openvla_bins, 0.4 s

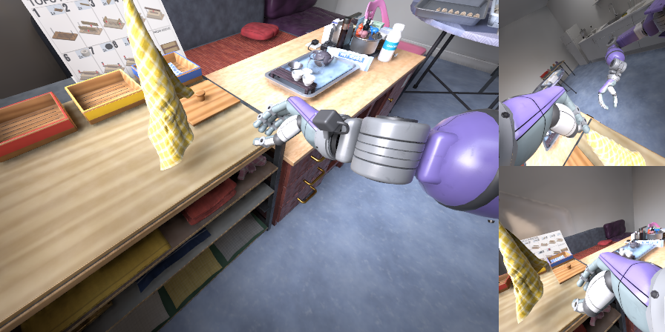R 21 -65 421, -74 26 62, 12 -85 51, 25, tips 15 27 124, 21 66 125, 4 67 126, -12 67 121. L -171 -236 274, 11 61 79, -98 22 -4, 0, tips 11 -53 120, 20 -38 121, 2 -51 128, -12 -47 122. Base. Head 0 50. Camera 435, 0 -64 -77

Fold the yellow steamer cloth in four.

123 123 129 121 118 146 66 128 128 128 128 128 128 128 128 128 128 128 128 129 130 126 127 150 156 0 128 128 128 128 128 128 128 128 128 128 128 128 128 128 128 128 128
